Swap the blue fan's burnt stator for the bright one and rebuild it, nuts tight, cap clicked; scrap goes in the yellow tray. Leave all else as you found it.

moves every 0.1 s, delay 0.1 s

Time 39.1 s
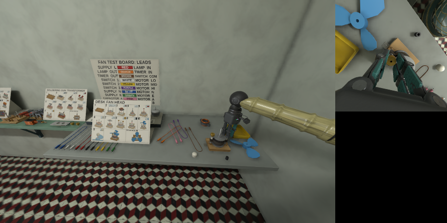C527 R597612392500600501403500476022e668568296

R500499500500553500500
R500499500500553500500e499499501
R499499500500552500500
R499499500500552500500
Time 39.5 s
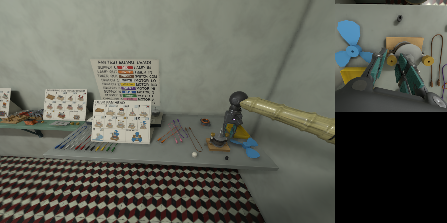C527 R597612392500600501414499551032e668567296

R499499499500552500500
R500500499500552500500e500500500
R500500500500552500500
R500500500500552500500
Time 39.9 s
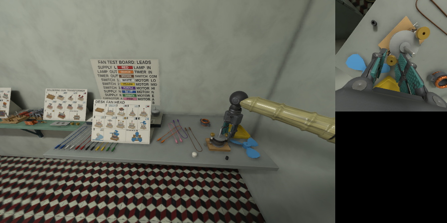C527 R597612392500600501474499597032e668566296

R499499499500551500500
R499499499500551500500e500500500
R499499500500552500500
R499500500500552500500
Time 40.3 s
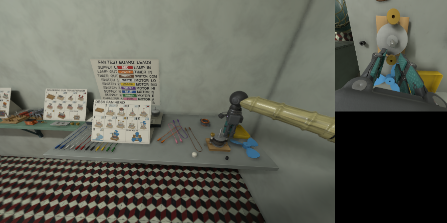C527 R597612391500600501540499592032e668565296

R499499500501552500500
R499499500501552500500
R499500500500551500500e500500500
R499500500500551500500
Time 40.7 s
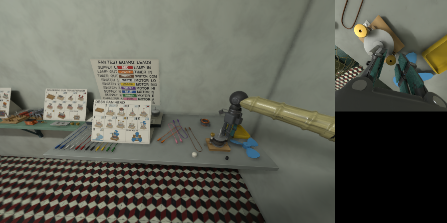C527 R597612392500600501593499537032e668563296

R500500500500552500500
R499499499500552500500
R499499499500552500500e500499500
R499500500500552500500
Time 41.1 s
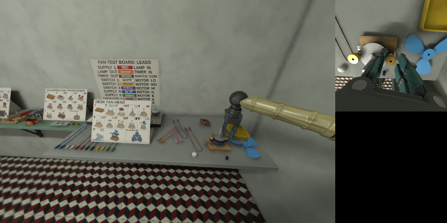C527 R596612392500600501593500462032e667562295

R499500500500551500500
R499499500500551500500
R499499500501552500500e500499499
R499499500500552500500
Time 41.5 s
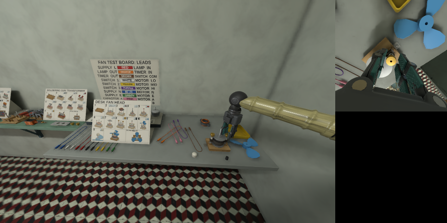C527 R596612392500600501531501405032e667561295

R500500500500543500487
R499499500500526500500
R499499499500511500500
hold
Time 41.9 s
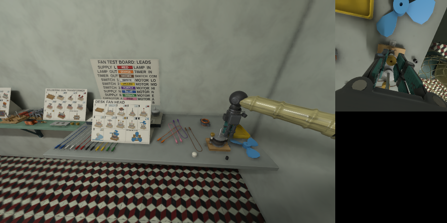C527 R596612392500600501479501402023e667560295

hold
R499499500500500500496
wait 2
R499499500500478500500
R499499500500457500500e500505502
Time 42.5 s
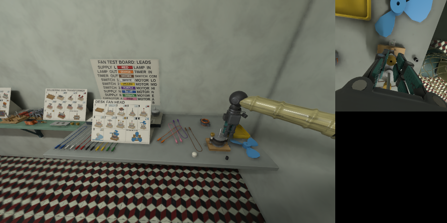C527 R596612392500600501490501400022e667560295

R499499500500449500500
R500499499500448500500
R500499499500447500500
R500499499500447500500e500504501
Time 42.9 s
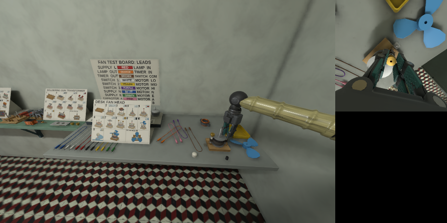C527 R596612392500600501555501416022e667561295

R500499500500448500500
R500499500500448500500
R500499500500448500500e501504500
R500499499500448500500
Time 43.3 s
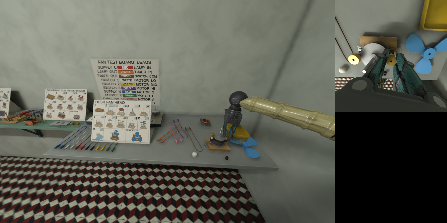C527 R597612392500600501599500488022e667563295

R500499499500448500500
R500499499500448500500
R500499500500447500500e501505500
R500499500500447500500
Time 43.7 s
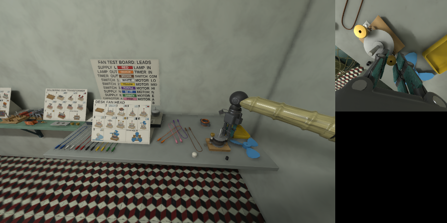C527 R597612392500600501579500562022e668564296

R500499499500448500500
R500499499500448500500
R500499499500448500500e501503499
R500499500500448500500
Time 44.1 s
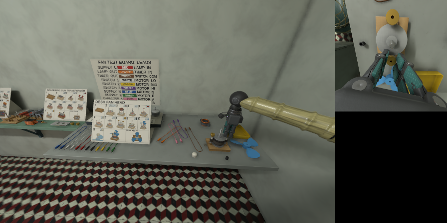C527 R597612392500600501522500597022e668565296

R500499500500448500500
R500499500500448500500e501505500
R500499500501447500500
R500499500501447500500
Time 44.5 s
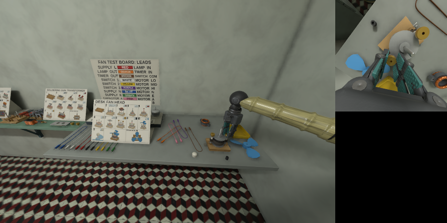C527 R597612392500600500448500585022e668566296

R500499500501448500500
R500499500500448499500
R500499500500448499500e500504501
R500499500500448500500
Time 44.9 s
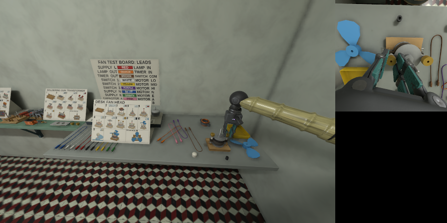C527 R597612392500600501401500514022e668567296

R500499500500448500500
R500499500500457500500
R500499500500478500500
R500499500500494500500
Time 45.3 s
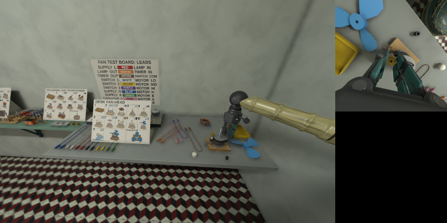C527 R597612392500600500410500457022e668568296

hold
hold
R500499500500522500510e501502499
R500499500500543500500
